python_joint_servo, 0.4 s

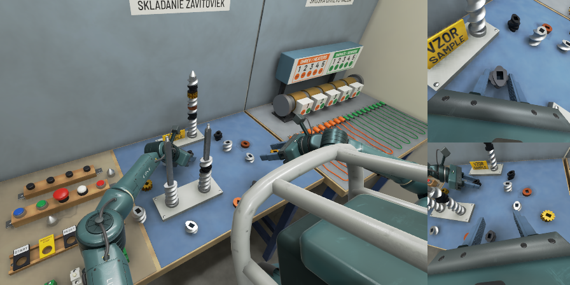R joints 139 88 -123 131 -97 55 25, 450 -292 145, 71 29 -64, 38 -93 0, 62. L joints 88 5 -97 47 -62 39 -33, 665 -92 18, 35 -67 -66, -89 -46 0, 39. Torso joints 209. Base. Camera 61 175 651, 65 -41 -64, -48 -87 7
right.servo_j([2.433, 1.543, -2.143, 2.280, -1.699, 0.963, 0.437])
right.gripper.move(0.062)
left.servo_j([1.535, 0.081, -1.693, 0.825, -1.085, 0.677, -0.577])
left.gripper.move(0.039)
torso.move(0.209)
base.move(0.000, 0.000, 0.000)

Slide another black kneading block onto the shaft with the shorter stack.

right.servo_j([2.434, 1.543, -2.143, 2.280, -1.700, 0.964, 0.438])
left.servo_j([1.581, 0.108, -1.687, 0.867, -1.082, 0.708, -0.552])
left.gripper.move(0.000)
